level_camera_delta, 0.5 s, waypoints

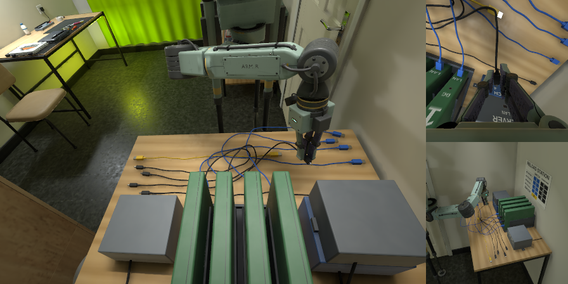R 199 452 345, 6 99 -15, 94 -1 35, 12. Camera 592, -8 74 67, 99 11 0

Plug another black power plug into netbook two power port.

R364506491501544501488
